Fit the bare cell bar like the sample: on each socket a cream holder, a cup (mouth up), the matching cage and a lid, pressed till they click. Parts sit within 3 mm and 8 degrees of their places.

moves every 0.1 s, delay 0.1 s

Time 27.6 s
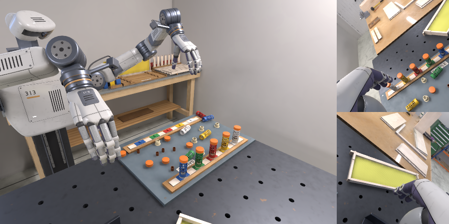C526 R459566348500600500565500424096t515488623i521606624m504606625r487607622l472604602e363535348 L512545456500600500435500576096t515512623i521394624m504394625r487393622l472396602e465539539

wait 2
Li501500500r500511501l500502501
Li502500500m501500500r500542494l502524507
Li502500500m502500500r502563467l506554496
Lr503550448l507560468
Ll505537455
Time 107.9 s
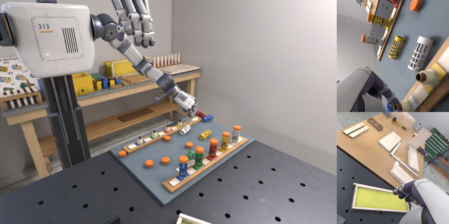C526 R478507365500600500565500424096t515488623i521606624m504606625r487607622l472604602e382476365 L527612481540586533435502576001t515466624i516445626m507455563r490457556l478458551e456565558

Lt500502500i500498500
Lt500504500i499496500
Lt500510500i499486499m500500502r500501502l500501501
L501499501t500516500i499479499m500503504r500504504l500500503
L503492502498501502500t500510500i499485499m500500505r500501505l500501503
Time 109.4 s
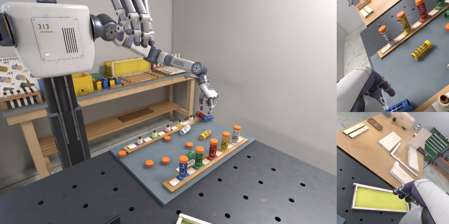C526 R477507365500600500565500424096t515488623i521606624m504606625r487607622l472604602e381476365 L548608490487599491443500582025t515481624i515425625m507457574r490460565l478461559e474549558

L522510508490503515500
L512515504494502509500
L504515501498500504500
L500510501500500501500
hold
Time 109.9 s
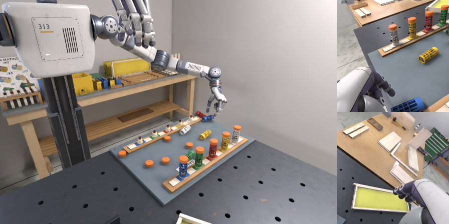C526 R478507365500600500565500424096t515488623i521606624m504606625r487607622l472604602e381476365 L556613492464591477447501585025t515481624i515425625m507457574r490460566l478461559e485553541

hold
hold
L501508500t501496500i500505500
L501515500501499500500
L500516499t500496500i500505500
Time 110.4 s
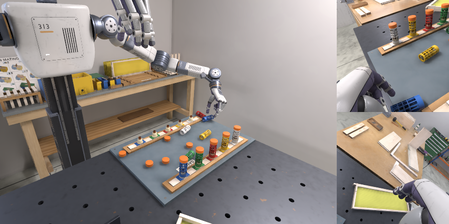C526 R478507365500600500565500424096t515488623i521606624m504606625r487607622l472604602e382476365 L556614493465591477447501585024t515480624i515426625m507457574r490460566l478461559e485554540

L500510500t500496500i500505500
L500505500t500496500i500505500
Lt500496500i500505500
Lt500496500i500505500
Lt500496500i500505500
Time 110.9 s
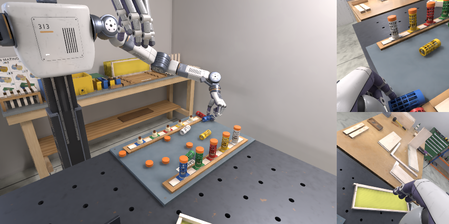C526 R478507365500600500565500424096t515488623i521606624m504606625r487607622l472604602e381476365 L556619492465591477446500584014t515474624i515434625m507457574r490460566l478461559e485555537

Lt500497499i500504499
L500498500500501500500t501490498i502510497m500500498r500500498l501500499
L500488500501502499500t501483495i503516494m500500497r500500497l501500497
L498476499502505497500t502482494i503517494m500500497r500500497
L490462494504511493500t501481494i502518494m500500497r500500497l501500498
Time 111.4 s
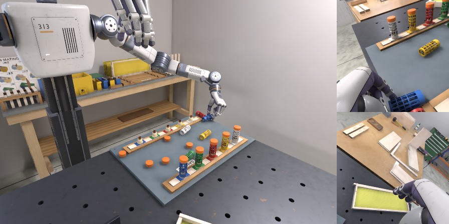C526 R478507365500600500565500424096t515488623i521606624m504606625r487607622l472604602e381476365 L556618492465591478447500585010t515472624i516437625m507457573r490460564l479460558e485555538

L480454486505518488500m500500497r500500497l500500498
L467458478506523484500m500500497l500500498
L457468472505527481500t502482495m500500497r500500497l500500498e490482530
L453479469503529480500
L454487470501529480500m500500497r500499497l500499498
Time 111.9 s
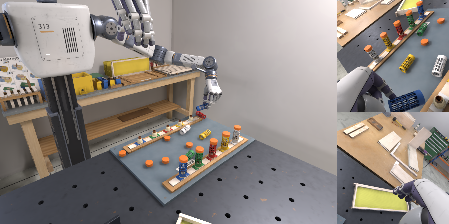C526 R478507365500600500565500424096t515488623i521606624m504606625r487607622l472604602e382476365 L545599485483598496477500597010t515471624i515437625m507456568r490460560l479460554e481547552

L455494472499528479500
L457497474497528479500m500500497l500499498
L457499475495529480500
L459500477493529481500m500499498r500499499l500499499
L460501477491529481500
